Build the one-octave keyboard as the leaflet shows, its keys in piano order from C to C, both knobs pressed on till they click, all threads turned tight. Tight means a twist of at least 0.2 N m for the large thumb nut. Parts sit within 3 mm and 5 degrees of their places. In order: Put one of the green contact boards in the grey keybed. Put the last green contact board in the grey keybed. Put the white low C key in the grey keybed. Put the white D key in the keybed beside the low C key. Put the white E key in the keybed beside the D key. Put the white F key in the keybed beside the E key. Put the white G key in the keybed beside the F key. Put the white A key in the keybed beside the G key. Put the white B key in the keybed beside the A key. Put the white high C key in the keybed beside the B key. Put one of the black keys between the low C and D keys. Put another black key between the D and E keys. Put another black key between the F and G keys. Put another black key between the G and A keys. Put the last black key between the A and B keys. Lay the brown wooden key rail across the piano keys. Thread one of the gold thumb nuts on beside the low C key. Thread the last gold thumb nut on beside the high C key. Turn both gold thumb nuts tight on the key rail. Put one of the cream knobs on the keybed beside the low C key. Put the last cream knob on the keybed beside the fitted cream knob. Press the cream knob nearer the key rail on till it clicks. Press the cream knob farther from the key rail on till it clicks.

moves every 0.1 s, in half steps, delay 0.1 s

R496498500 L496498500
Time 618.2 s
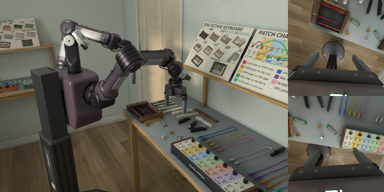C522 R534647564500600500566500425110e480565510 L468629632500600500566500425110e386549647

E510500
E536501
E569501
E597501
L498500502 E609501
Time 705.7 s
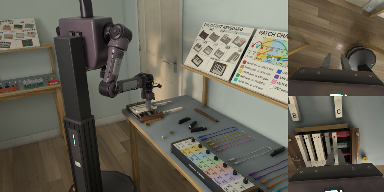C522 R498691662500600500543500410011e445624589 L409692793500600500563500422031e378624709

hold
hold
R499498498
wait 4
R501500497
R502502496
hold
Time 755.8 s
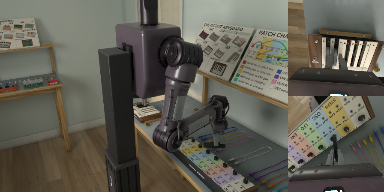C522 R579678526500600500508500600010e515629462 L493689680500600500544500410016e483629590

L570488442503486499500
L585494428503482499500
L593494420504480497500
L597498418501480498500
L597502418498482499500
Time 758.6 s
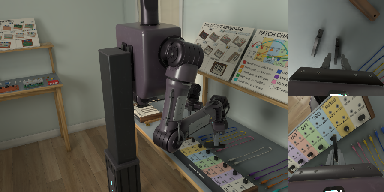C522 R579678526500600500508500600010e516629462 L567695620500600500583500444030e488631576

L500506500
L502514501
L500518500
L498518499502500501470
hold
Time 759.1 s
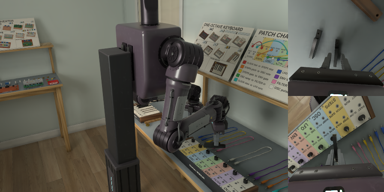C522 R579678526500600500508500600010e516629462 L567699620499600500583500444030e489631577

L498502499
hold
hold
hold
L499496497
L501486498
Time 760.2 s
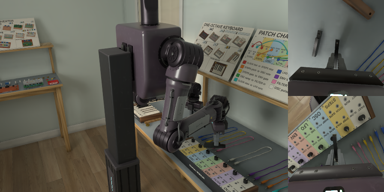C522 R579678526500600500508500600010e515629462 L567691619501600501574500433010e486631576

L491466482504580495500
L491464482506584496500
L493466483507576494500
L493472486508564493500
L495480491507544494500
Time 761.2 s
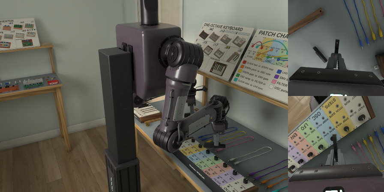C522 R579678526500600500508500600010e516629462 L565680614510599506492506401010e479631571

B501505504
B503512510
B505521516
L497502505498500499500 B507529523
B509537529
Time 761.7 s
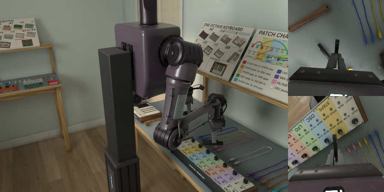C522 R577678535500600501505499600010e516629468 L560679622510599506496507400010e477631576

B511544534
B512550538
B512554543
B512558546
B513561548
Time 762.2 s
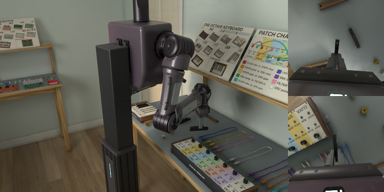C522 R565678579500600500488500599010e515629504 L533680663509599507513506401010e458631603

B514563549
B514563549
B513561548
B513559547
B512556544
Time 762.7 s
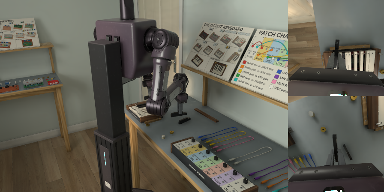C522 R541678626500600500470500595010e507629542 L495680702508599508531506405010e432631629

B511552540
B510546536
B510539531
B508532525
B506524519
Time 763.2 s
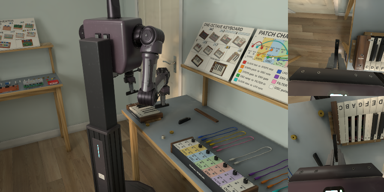C522 R520678656500600500458500591010e497629568 L463680725507599509543506410010e411631644

B504516513
B502507506
hold
hold
hold
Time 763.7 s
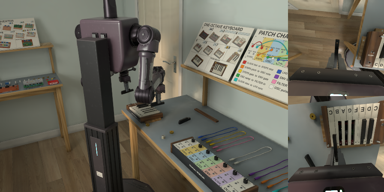C522 R516678660500600500456500590010e494629572 L458680728506599510545506411010e407631647

hold
hold
hold
hold
hold
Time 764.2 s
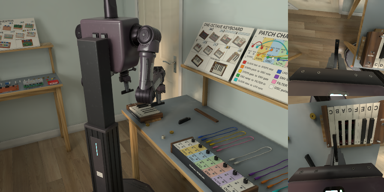C522 R516678660500600500456500590010e495629573 L458680728506599510545506411010e407631647

R491502504
R477506515
R453512531
R438516543500502500500
R434520546
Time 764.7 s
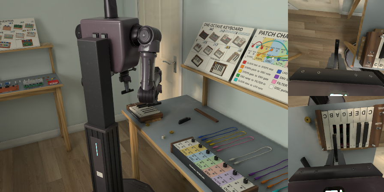C522 R507681667500600500456500590010e499630577 L458680728506599510545506411010e407631647

R441522538
R462524522
R486524507
R497518499
R501510497
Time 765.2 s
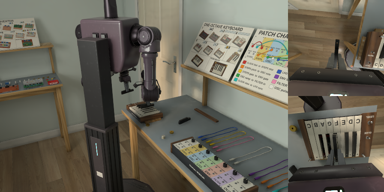C522 R498687673500600500456500590010e502631582 L458680728506599510545506411010e407631647

R501506497
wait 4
R499500498
hold
hold
hold
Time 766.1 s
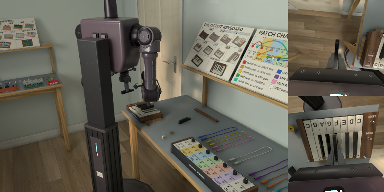C522 R498689673500600500456500590010e502631582 L458680728506599510545506411010e407631647

R500502500500502500500
R500504500
R500504500
R500504500
R499506498
R499506498
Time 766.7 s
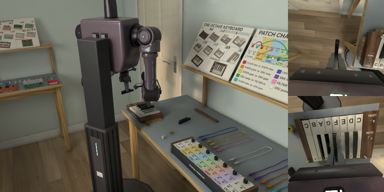C522 R498690673500600500457500590010e502631583 L458680728506599510545506411010e407631647

R499510498
R499516498
R501520497
R501512497
hold
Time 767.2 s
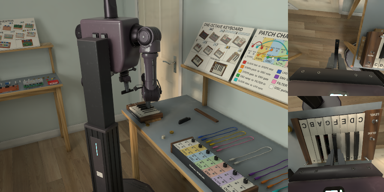C522 R498693673500600500457500590010e503631583 L458680728506599510545506411010e407631647

R499502498
hold
hold
hold
R501502497500500500510
R501502497500500500506
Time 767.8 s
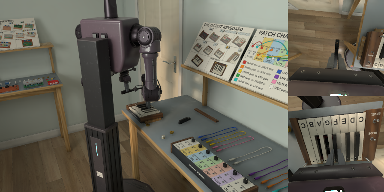C522 R498693673500600500457500590010e503631584 L458680728506599510545506411010e407631647

hold
hold
hold
hold
hold
hold
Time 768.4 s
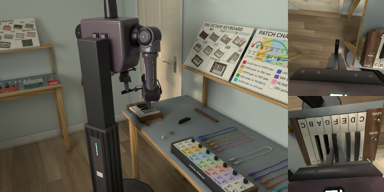C522 R498694673500600500457500590016e503631583 L458680728506599510545506411010e407631647

R499492498 L503498493
R499478498 L511500483
R509470492502500499514 L522500464498500501500
R527472480500498500500 L536502443
R552478463500494500500 L549502422498500501500
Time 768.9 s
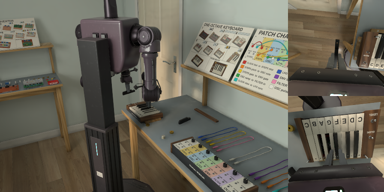C522 R501688671500600500457500590016e502631581 L463680721506599509545505411010e405631645

R577488447500492500500 L560504406
R597496436500492500500 L567502398497502499500
R602502433500490500500 L568504396
R605506431500490500500 L567504398496500498500
R605510431499490498500 L566504400493500497500
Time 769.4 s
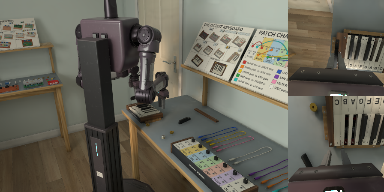C522 R524687657499600500450499586030e495629573 L479681696505600508544504411010e399630647

R605514434499490498500 L567502398493502497500
R605516434499490498500 L567502398495502496500
R595514437500490500500 L557506412496502498500
R579512448502492499500 L545508430496500501500
R551516464 L529514453493500504500
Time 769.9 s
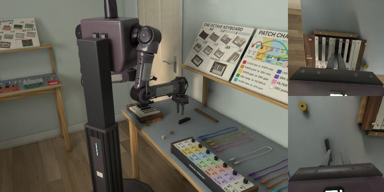C522 R553692638499600501441499581030e489629579 L498683669507600503544499410010e405631651

R525520484499498498500 L509522477495500511500
R507518493 L497524492498500511500
L496516498
R497500499 L497506499
L497504499
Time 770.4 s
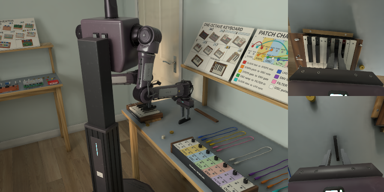C522 R557696636500600500440500580030e492629578 L499688666500600500544500410010e410631651

R497498499
hold
hold
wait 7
R496498501
hold
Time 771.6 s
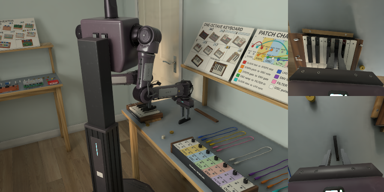C522 R557695636500600500440500580030e492629578 L499689666500600500544500410010e410631651

hold
hold
L496502501
L493504500
L494504499
L497504499
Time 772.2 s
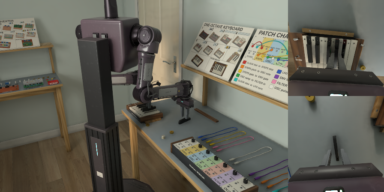C522 R557695636500600500440500580030e492629578 L499689666500600500544500410010e409631651

L497506499
L497506499
L498508501
L498510501
L497512499
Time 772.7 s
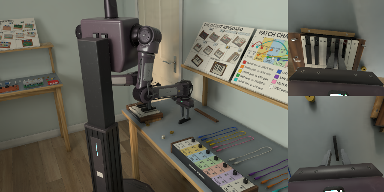C522 R557695636500600500440500580030e492629578 L499692666500600500544500410010e409631652

L497512499
hold
hold
hold
R496504501500496500500 L497500499500500500510
R494512502500494500500 L497500499500500500506
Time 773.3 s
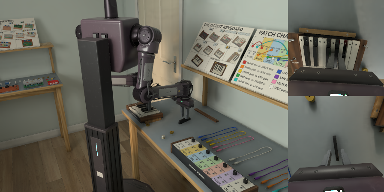C522 R557695636500600500440500580030e492629578 L499694666500600500544500410010e409631652

R496516501e506498487
R497516499499498498470e505498489
R497510499e506500494
Re503502498
L499498498
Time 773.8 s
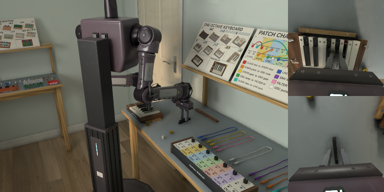C522 R556699636500600499438501578030e493629576 L499694666500600500544500410016e410631652

hold
hold
hold
hold
L497496499
L497486499
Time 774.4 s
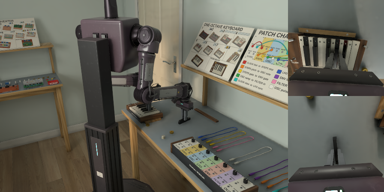C522 R556699636500600500438501578010e493629576 L499694666500600500544500410016e410631652

L496476501500500500527
L489472505500492500500
L479472511500482500500
L462482522500464500500
R497496499 L446494531500448500500
